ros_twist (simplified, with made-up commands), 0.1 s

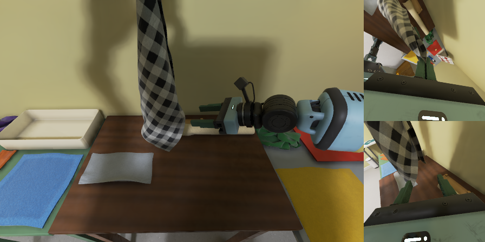R 528 -55 1024, 39 84 -38, 91 -42 0, 64. L 517 49 1360, 15 -54 -83, 57 -64 52, 2. Base. Head 0 45. Camera 185 0 1338, 71 0 -70, 0 -100 0

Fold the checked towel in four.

right_twist: {linear: {x: 0.016, y: 0.000, z: 0.014}, angular: {x: 0.03, y: -0.03, z: 0.21}}
right_gripper: {position: 0.064}
left_twist: {linear: {x: 0.000, y: 0.000, z: 0.000}, angular: {x: 0.00, y: 0.00, z: 0.00}}
left_gripper: {position: 0.002}
cmd_vel: {linear: {x: 0.000, y: 0.000}, angular: {z: 0.00}}
head: {pan: 0.00, tilt: 0.00}
